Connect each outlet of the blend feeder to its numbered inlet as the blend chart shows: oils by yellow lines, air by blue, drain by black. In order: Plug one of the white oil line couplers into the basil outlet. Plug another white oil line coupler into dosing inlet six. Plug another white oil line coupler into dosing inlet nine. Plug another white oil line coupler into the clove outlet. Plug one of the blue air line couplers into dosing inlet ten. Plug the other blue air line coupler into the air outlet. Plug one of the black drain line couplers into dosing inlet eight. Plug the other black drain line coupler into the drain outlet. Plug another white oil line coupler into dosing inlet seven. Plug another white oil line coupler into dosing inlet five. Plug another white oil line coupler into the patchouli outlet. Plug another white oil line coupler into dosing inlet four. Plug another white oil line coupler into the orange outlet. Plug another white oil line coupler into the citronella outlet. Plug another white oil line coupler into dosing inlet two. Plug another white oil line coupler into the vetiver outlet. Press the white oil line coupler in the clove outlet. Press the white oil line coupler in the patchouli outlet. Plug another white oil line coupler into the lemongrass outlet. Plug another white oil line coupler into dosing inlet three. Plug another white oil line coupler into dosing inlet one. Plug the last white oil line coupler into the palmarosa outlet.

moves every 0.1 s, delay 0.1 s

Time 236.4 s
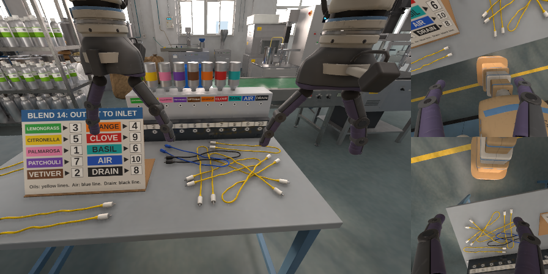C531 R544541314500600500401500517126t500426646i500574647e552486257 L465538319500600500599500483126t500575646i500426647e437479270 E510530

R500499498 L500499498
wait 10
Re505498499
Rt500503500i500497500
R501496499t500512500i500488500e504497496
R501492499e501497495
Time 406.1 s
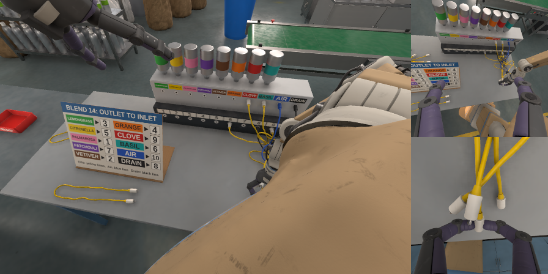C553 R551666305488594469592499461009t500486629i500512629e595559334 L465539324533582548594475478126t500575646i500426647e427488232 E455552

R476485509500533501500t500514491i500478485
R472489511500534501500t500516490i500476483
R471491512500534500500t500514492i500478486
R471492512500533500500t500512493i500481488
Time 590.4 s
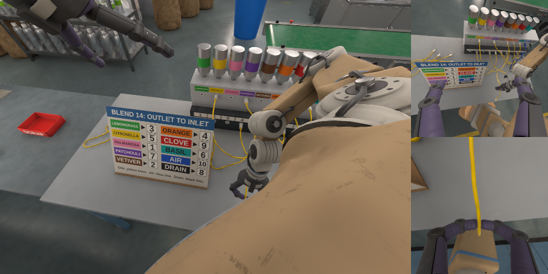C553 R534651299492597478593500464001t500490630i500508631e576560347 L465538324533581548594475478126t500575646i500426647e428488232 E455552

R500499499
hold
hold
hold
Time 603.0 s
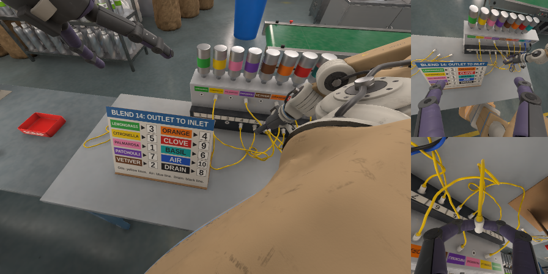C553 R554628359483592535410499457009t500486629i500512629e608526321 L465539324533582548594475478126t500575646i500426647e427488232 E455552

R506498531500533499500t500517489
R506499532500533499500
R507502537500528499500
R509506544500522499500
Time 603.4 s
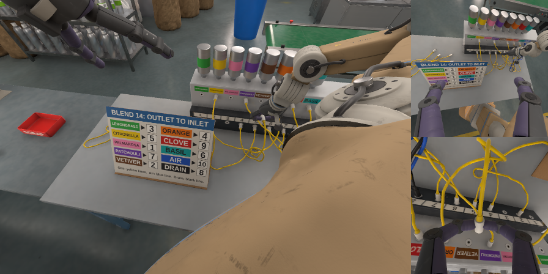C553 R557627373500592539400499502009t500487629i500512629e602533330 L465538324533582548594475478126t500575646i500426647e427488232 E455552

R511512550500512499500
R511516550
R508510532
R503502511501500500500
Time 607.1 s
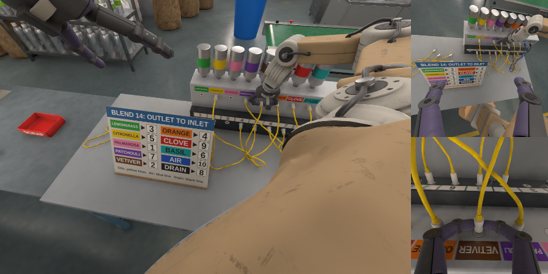C553 R562633399506594534402500518010t500485630i500512630e592543340 L465538323533581548594475478126t500575646i500426647e427488231 E455552

R501498508t500511493i500483490
R502498509t500513491i500480487
R502497510t500515490i500478485
R502497510t500516490i500476483
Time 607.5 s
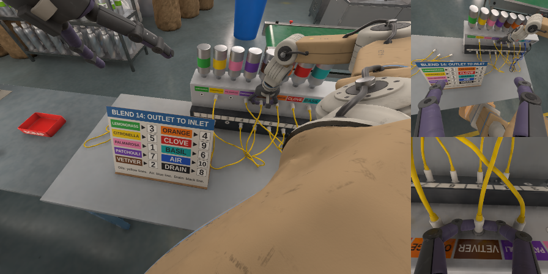C553 R562633402506594534402500518009t500486629i500512629e591544342 L465538324533581548594475478126t500575646i500426647e428488233 E455552

R501497508t500517488i500473480
R501497506501501500500t500517489
R501497503
R500497501
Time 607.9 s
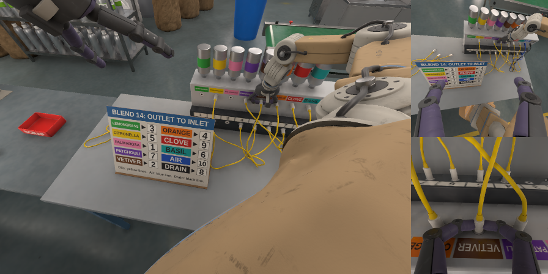C553 R562633403506594534402500517009t500486628i500512629e590544343 L465538324533581548594475478126t500575646i500426647e428488233 E455552

hold
hold
hold
R500498498500500500500
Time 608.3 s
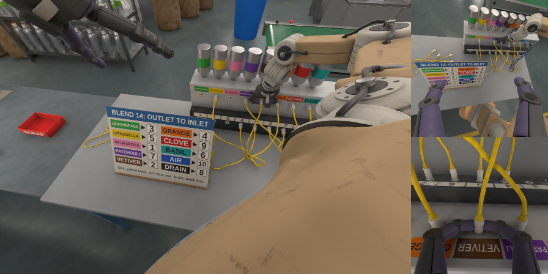C553 R562633402506594534402500518009t500486628i500512629e590544342 L465539324533582548594475478126t500575646i500426647e428488232 E455552

hold
hold
hold
R500498498
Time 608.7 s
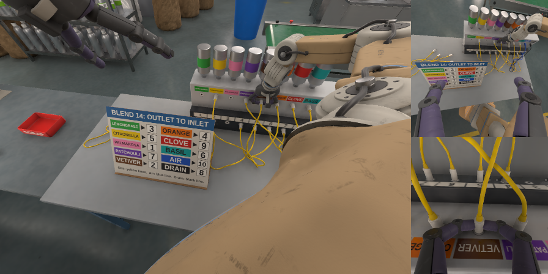C553 R562633402506594534402500518009t500486628i500512629e591544341 L465539324533582548594475478126t500575646i500426647e427488232 E455552

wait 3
Rt500513492i500479486
Rt500505497i500492496
Rt500499500i500500501
Rt500497500i500503500
Rt500495500i500504500
Rt500493500i500508500
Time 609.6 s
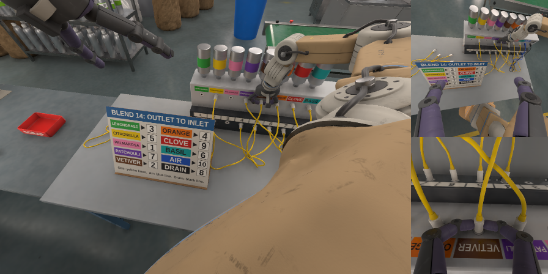C553 R562633401506594534402500518013t500484629i500514630e591543341 L465538324533581548594475478126t500575646i500426647e427488232 E455552

Rt500494501i500508501
Rt500498501i500505501
hold
hold
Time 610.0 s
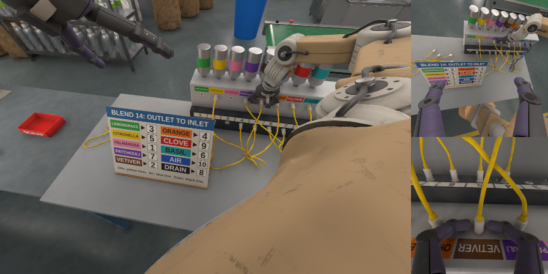C553 R562633401506594534402500518027t500477630i500521630e591543341 L465538323533582548594475478126t500575646i500426647e427488231 E455552

R500495497
R502481494499500500500
R507468491498500500500
R521474489498500501500
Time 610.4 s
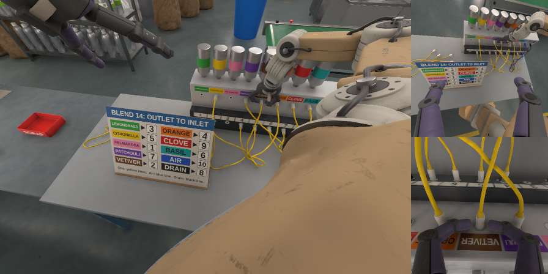C553 R563629400506594533402500518026t500478630i500521630e592542340 L465538323533582548594475478126t500575646i500426647e427488231 E455552

R535488489497500501500
R543496489497500500500
R545497490497499500500
R544498490497499501500
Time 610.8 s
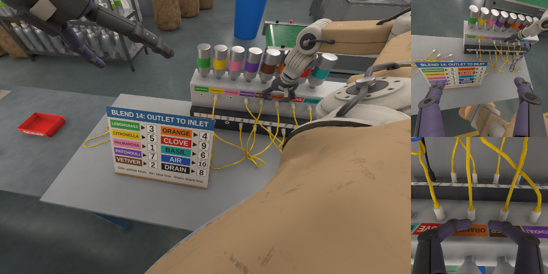C553 R577624396506595530402500518026t500479630i500521630e598536334 L465538324533581548594475478126t500575646i500426647e427488232 E455552

R541499490
R536507495498500500500
R528515500498500500500
R516518502
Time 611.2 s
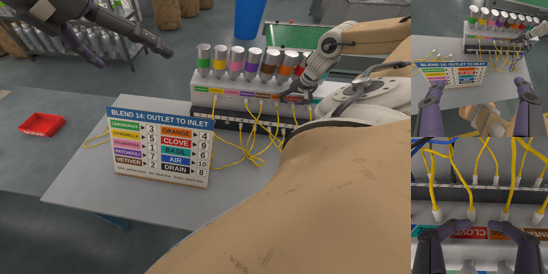C553 R593627394504596526401500517026t500479630i500521630e602531329 L465538324533581548594475478126t500575646i500426647e427488232 E455552

R506514501
R500509499
R499504498
hold
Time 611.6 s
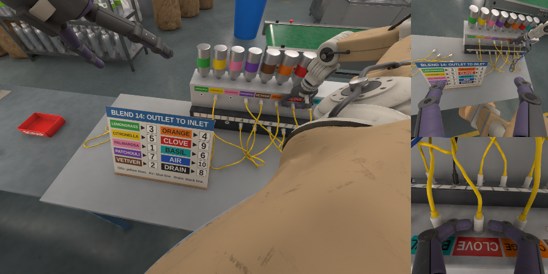C553 R596633395504597525401500517026t500479630i500521630e601533331 L465538323533582548594475478126t500575646i500426647e427488231 E455552

hold
hold
Rt500507500i500495500
hold
Ri500495500
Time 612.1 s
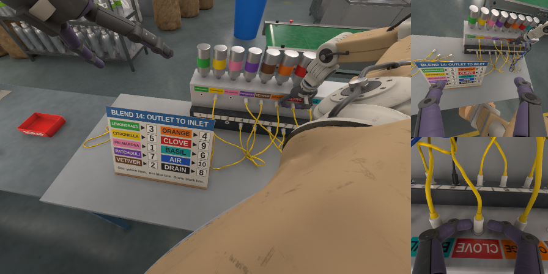C553 R596633395504597526401500517021t500482630i500520631e601534331 L465538324533582548594475478126t500575646i500426647e427488231 E455552

Rt500498500i500495500
Ri500495500
Ri500495500
Ri500495500
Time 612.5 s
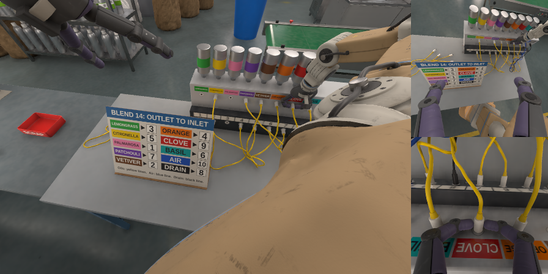C553 R596633395504597526401500517015t500482630i500514631e601534331 L465538324533582548594475478126t500575646i500426647e427488231 E455552

Rt500501500i500499500
Rt500507497i500492495
Rt500514492i500482487
Rt500519487i500473478
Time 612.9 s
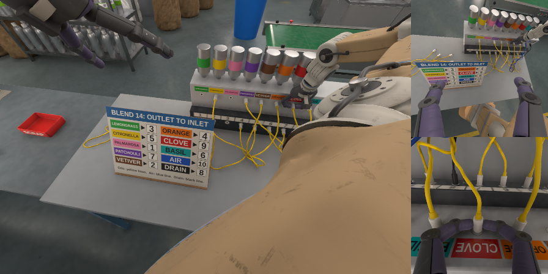C553 R596633395504597526401500517011t500483630i500511630e601534331 L465538324533581548594475478126t500575646i500426647e427488231 E455552

Rt500518488
R500498498t500518489i500473480
hold
hold
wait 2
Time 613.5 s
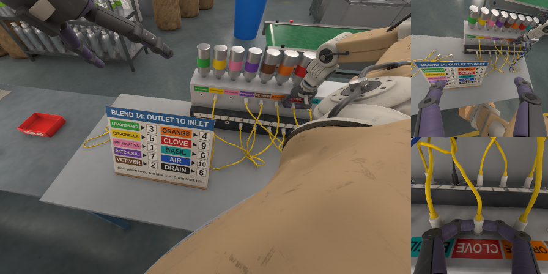C553 R596633395504597526401500517009t500485629i500511629e601534331 L465538323533582548594475478126t500575646i500426647e427488231 E455552

R500498499
R501499499
R501499501
R501499503
hold
R501498503
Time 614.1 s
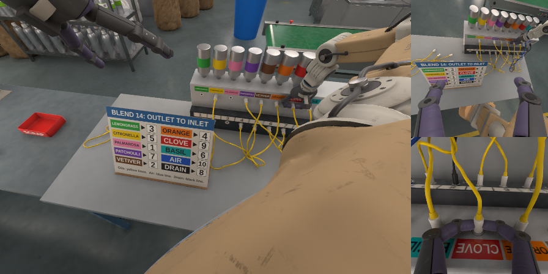C553 R596633396504597525401500517009t500485629i500511629e600534332 L465538324533581548594475478126t500575646i500426647e427488232 E455552

R501498500
R500498498
R500498497
hold
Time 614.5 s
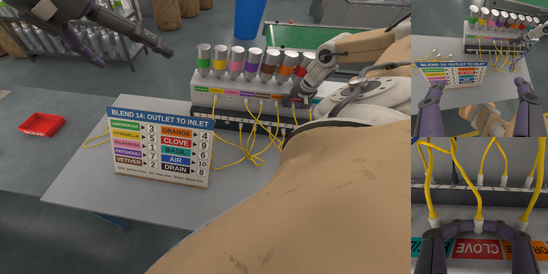C553 R596633396505597526401500517009t500485629i500511629e600534332 L465539324533582548594475478126t500575646i500426647e428488232 E455552

hold
Rt500514492i500478486
Rt500505497i500491496
Rt500499500i500500501
Rt500497500i500502500
Rt500495500i500504499
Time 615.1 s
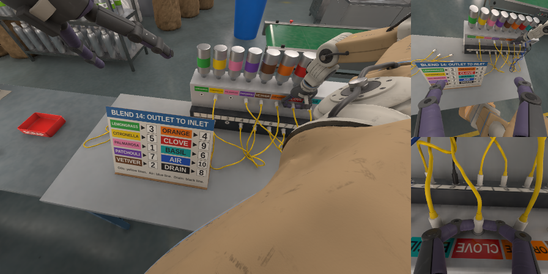C553 R596633395504597526401500517011t500484629i500512630e601534331 L465538324533581548594475478126t500575646i500426647e427488231 E455552

R500499498t500493500i500509499
Ri500510500
Rt500499501i500507501
Ri500502501
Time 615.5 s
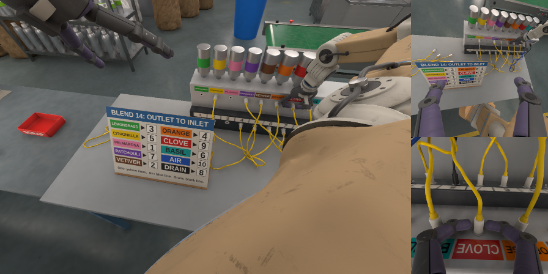C553 R596633395504597526401500517025t500477629i500519630e601534331 L465538324533582548594475478126t500575646i500426647e427488231 E455552

hold
R499495497
R496482493
R491470490
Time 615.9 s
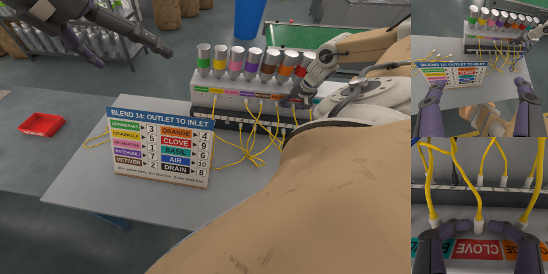C553 R596633395504597526401500517026t500479630i500521631e601534331 L465538324533582548594475478126t500575646i500426647e427488231 E455552

R478475494
R464488500
R456497505
R456498506
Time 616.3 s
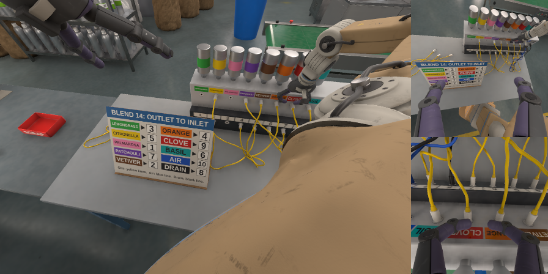C553 R587625394504596526401500517026t500479630i500521631e602531330 L465538324533581548594475478126t500575646i500426647e427488232 E455552

R457498505
R457498505
R457498505
R456498505
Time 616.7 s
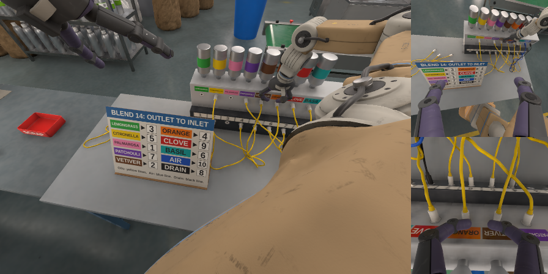C553 R569625396504597526401500517026t500479630i500521631e595538337 L465538323533582548594475478126t500575646i500426647e427488231 E455552

R457498505
R458500506
R466508508
R474516509500500500500
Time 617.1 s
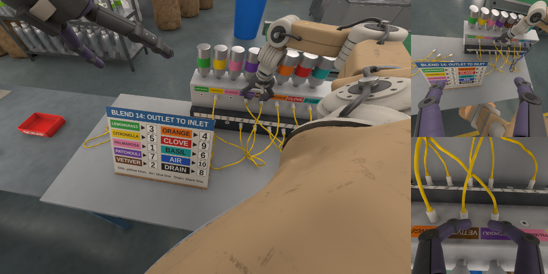C553 R551625399504597526401500517026t500479630i500521631e585546345 L465538323533582548594475478126t500575646i500426647e427488231 E455552

R487517506
R496514502
R500508500
R501504498
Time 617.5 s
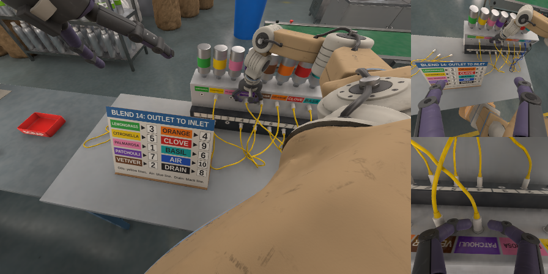C553 R545632402504597525401500517026t500479630i500521631e577551348 L465538323533582548594475478126t500575646i500426647e428487231 E455552

hold
R500499498
hold
Rt500505500i500495500
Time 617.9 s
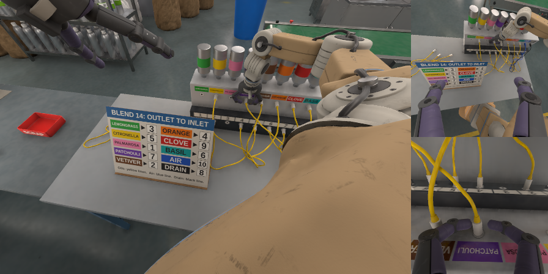C553 R544634403504597525401500517026t500479630i500521631e577552348 L465538323533581548594475478126t500575646i500426647e427488231 E455552

hold
Ri500495500
Rt500498500i500495500
Ri500495500
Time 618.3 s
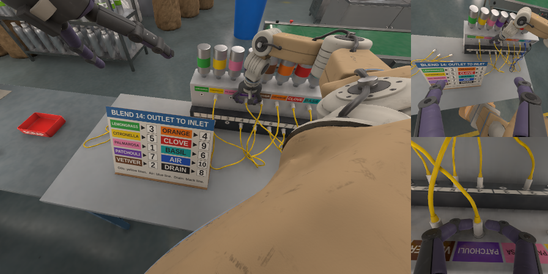C553 R545634403504597525401500517018t500482631i500516631e577552348 L465538323533582548594475478126t500575646i500426647e427488231 E455552

Ri500495500
Ri500495500
Ri500495500
Ri500495500
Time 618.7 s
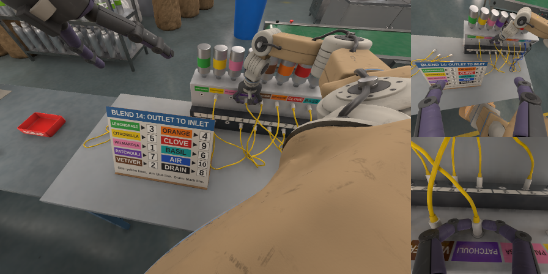C553 R544634403504597525401500517015t500479631i500511631e577552348 L465538323533581548594475478126t500575646i500426647e427488231 E455552

Rt500506498i500495497
Rt500513493i500484489
Rt500520488i500476479
Rt500520487i500473477
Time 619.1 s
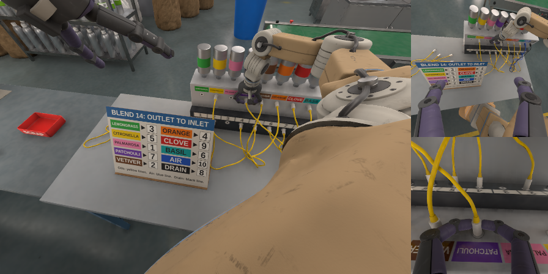C553 R544634403504597525401500517010t500482630i500509630e577552348 L465538323533582548594475478126t500575646i500426647e428488231 E455552

R500497498t500520488i500472478
hold
hold
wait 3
R500496498
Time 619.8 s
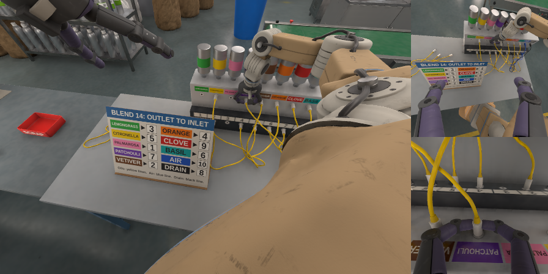C553 R544634403504597525401500517008t500484629i500509630e577552348 L465538323533582548594475478126t500575646i500426647e427487231 E455552

hold
hold
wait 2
R500497501
R500497502
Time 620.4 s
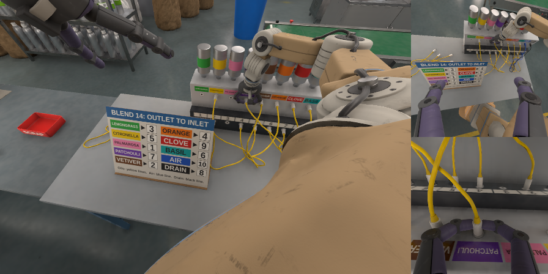C553 R544634402504597525401500517008t500484630i500509630e577552348 L465538323533582548594475478126t500575646i500426647e427487231 E455552

R501496504
R501497505
R501497505
R501497504
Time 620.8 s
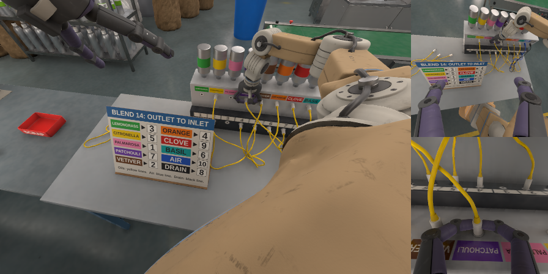C553 R545634404504597525401500517008t500484629i500509630e576552349 L465538324533581548594475478126t500575646i500426647e428488232 E455552

R500497502
R500497500
hold
hold
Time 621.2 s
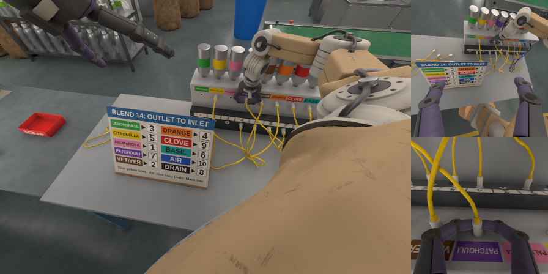C553 R545634404504597525401500517008t500484629i500509630e576552349 L465539324533582548594475478126t500575646i500426647e428488233 E455552

hold
R500498498
hold
hold
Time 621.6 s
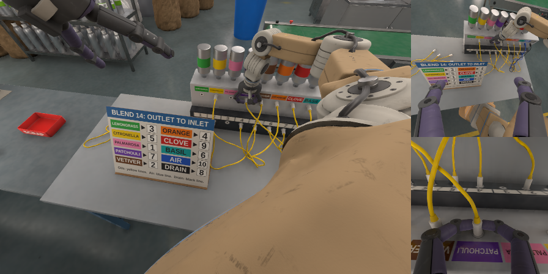C553 R545634403504597526401500517008t500484629i500509630e577552348 L465538324533582548594475478126t500575646i500426647e428488232 E455552

hold
R500498498
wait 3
Rt500518488i500474479
Rt500509495i500485492
Rt500499500i500499500
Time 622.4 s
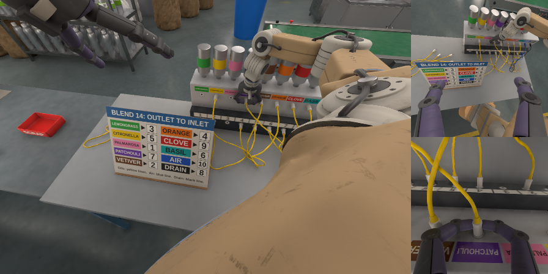C553 R545634403504597525401500517008t500484629i500509630e577552348 L465538323533582548594475478126t500575646i500426647e427488231 E455552

Rt500498500i500501500
Rt500496500i500504500
Rt500492500i500511499
Rt500492501i500513499
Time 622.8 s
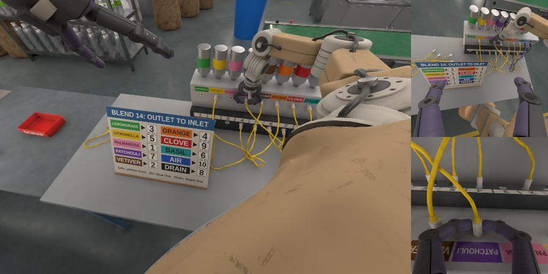C553 R545634403504597525401500517015t500480630i500512631e577552348 L465538323533581548594475478126t500575646i500426647e428488231 E455552

Rt500498500i500509500
Rt500503500i500503501
hold
hold
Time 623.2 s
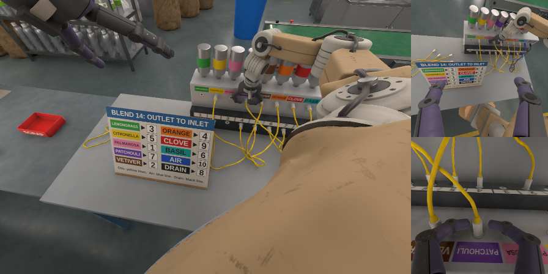C553 R545634403504597525401500517029t500477630i500522631e577552348 L465538323533582548594475478126t500575646i500426647e427488231 E455552

R500488493t500501500
R499473486500501500500
R499467481500505500500
R499473480500512500500e501484502
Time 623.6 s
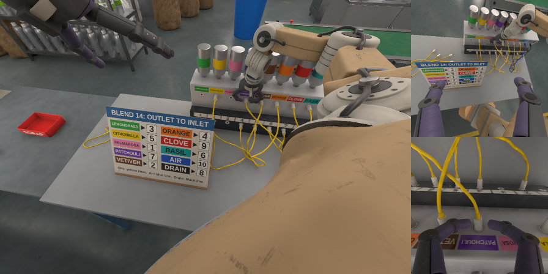C553 R544627399504597526402500518026t500478630i500521631e579550347 L465538323533582548594475478126t500575646i500426647e427488231 E455552

R498479481500516500500e496479505
R499482482500518500500e495474504 Le502502503
R500483481499518500500e494472504 Le503502503
R502482479499519500500e493472503 Le503502503
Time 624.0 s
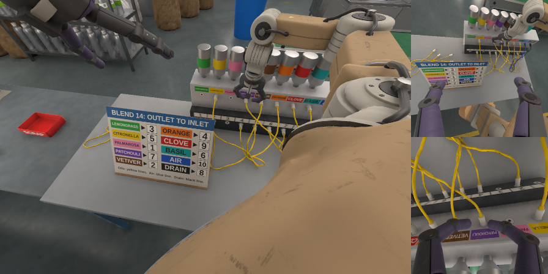C553 R544620392510596525408499540026t500478630i500521631e580541348 L465539323533582548594475478126t500575646i500426647e427488231 E455552

R502480477499521500500e493469501
R502478473499525500500e489466501
R502481478499520499500e491471500
R502489488500511499500
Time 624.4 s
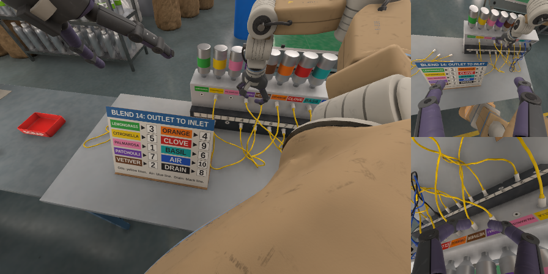C553 R545612383516597520425499567026t500478630i500521631e578529348 L465538323533582548594475478126t500575646i500426647e427488231 E455552

hold
hold
R500498499
hold
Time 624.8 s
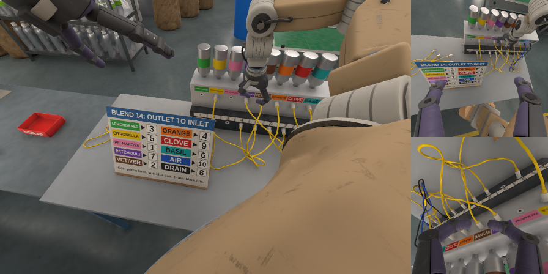C553 R545611382518597519429499570026t500478630i500521631e577525348 L465538324533582548594475478126t500575646i500426647e428488232 E455552

hold
B503502501
B508505502
B514508503
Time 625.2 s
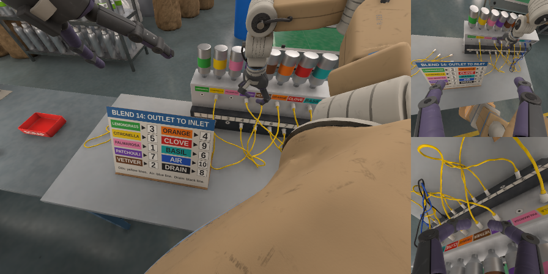C553 R545611382518597519429499570026t500478630i500521631e576525348 L465538324532582548594475478126t500575646i500426647e427488232 E455552

B519511504
B524515505
B529518506
B533520508
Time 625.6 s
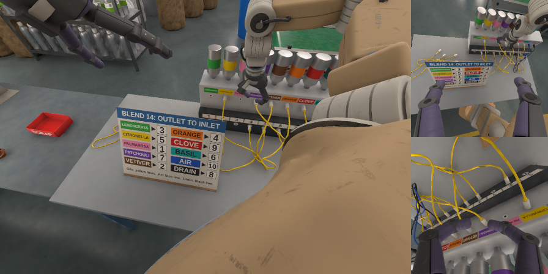C553 R544611382518597519429500570026t500478630i500521631e577525348 L464539324533582548594475478126t500575646i500426647e428488231 E455552

B536522509
B539524509
B543527509
B545528510
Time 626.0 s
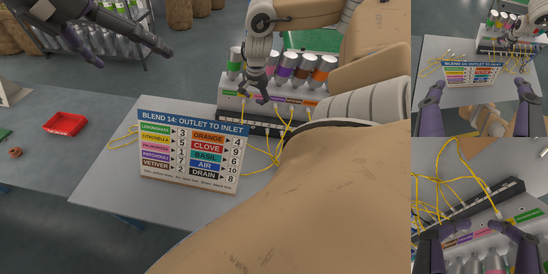C553 R545611382518597519429500570026t500478630i500521631e579525347 L465538324533582548594475478126t500575646i500426647e429488231 E455552

B546528510
B547529511
B547529511
B546528510
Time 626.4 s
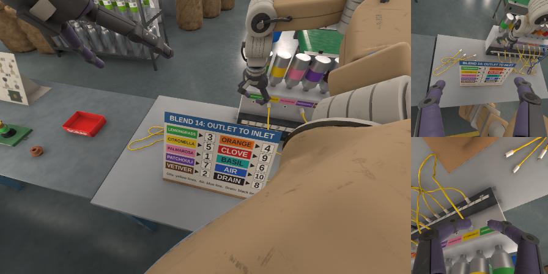C553 R545611382518597519429500570026t500478630i500521631e580525347 L465538323533581548594475478126t500575646i500426647e430488231 E455552

B544527510
B542527510
B540525509
B536522508
